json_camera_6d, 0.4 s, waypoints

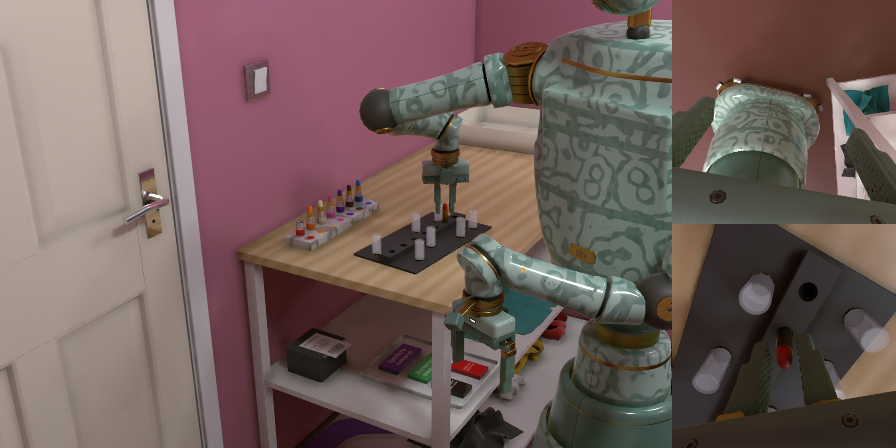R 271 -39 2029, 4 93 37, 100 -3 -2, 23. L 253 254 1424, 4 92 38, -55 -30 78, 110. Base. Camera 801, -4 -92 -38
{"right": {"position": [0.271, -0.039, 2.029], "rotation": [0.007, -0.369, 0.929, 0.999, -0.035, -0.022], "gripper": 0.023}, "left": {"position": [0.253, 0.254, 1.424], "rotation": [-0.837, 0.239, -0.493, -0.546, -0.297, 0.784], "gripper": 0.110}, "base": [0.000, 0.000, 0.000]}

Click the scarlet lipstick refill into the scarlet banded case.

{"right": {"position": [0.271, -0.038, 2.029], "rotation": [0.008, -0.370, 0.929, 0.999, -0.035, -0.022], "gripper": 0.000}, "left": {"position": [0.253, 0.255, 1.424], "rotation": [-0.837, 0.238, -0.493, -0.546, -0.297, 0.783], "gripper": 0.110}, "base": [0.000, 0.000, 0.000]}
